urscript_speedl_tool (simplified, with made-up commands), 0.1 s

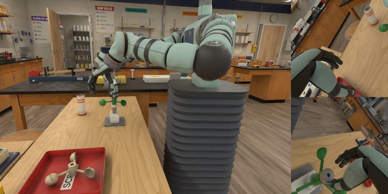R -163 246 837, 0 100 1, 49 1 -87, 35, tips 8 18 104, 20 65 106, 5 66 105. L -161 166 617, 0 100 0, 97 0 -24, 55, tips 13 -5 104, 20 -73 106, 5 -73 105. Base. Camera 402, 1 28 96, 100 -2 0

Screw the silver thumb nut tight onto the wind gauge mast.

right: speedl(in_tool([0.034, -0.045, -0.004, -0.04, -0.02, -0.25]), a=5)
right: rq_move(124)
right: set_thumb([0.007, -0.009, 0.003])
right: set_index([0.000, 0.000, 0.000])
right: set_middle([0.000, 0.000, 0.000])
left: speedl(in_tool([0.006, 0.001, -0.003, 0.00, 0.00, 0.00]), a=5)
left: rq_move(80)
left: set_thumb([0.000, 0.000, 0.000])
left: set_index([0.000, 0.000, 0.000])
left: set_middle([0.000, 0.000, 0.000])
set_base([0.000, 0.000, 0.00])
